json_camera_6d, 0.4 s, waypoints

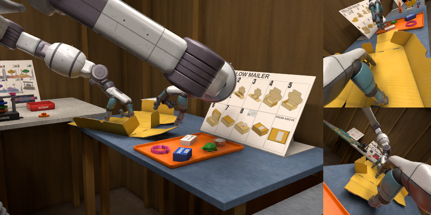R 22 26 1293, -39 82 43, -74 -55 39, 62, tips 21 3 153, 21 117 155, 8 55 93. L -188 70 1472, -2 100 5, -99 -2 17, 80, tips 23 13 151, 22 -121 155, 9 -54 93. Base. Camera 362, 0 -98 -19
{"right": {"position": [0.022, 0.026, 1.293], "rotation": [-0.551, 0.165, -0.818, -0.739, -0.552, 0.386], "gripper": 0.062, "thumb": [0.021, 0.003, 0.153], "index": [0.021, 0.117, 0.155], "middle": [0.008, 0.055, 0.093]}, "left": {"position": [-0.188, 0.070, 1.472], "rotation": [-0.170, 0.049, -0.984, -0.985, -0.025, 0.169], "gripper": 0.080, "thumb": [0.023, 0.013, 0.151], "index": [0.022, -0.121, 0.155], "middle": [0.009, -0.054, 0.093]}, "base": [0.000, 0.000, 0.000]}

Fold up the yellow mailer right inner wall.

{"right": {"position": [0.026, 0.037, 1.293], "rotation": [-0.546, 0.160, -0.822, -0.742, -0.549, 0.385], "gripper": 0.068, "thumb": [0.022, -0.001, 0.153], "index": [0.021, 0.119, 0.155], "middle": [0.008, 0.055, 0.093]}, "left": {"position": [-0.192, 0.088, 1.473], "rotation": [-0.163, 0.037, -0.986, -0.986, -0.049, 0.161], "gripper": 0.065, "thumb": [0.027, 0.009, 0.152], "index": [0.022, -0.114, 0.156], "middle": [0.009, -0.054, 0.093]}, "base": [0.000, 0.000, 0.000]}
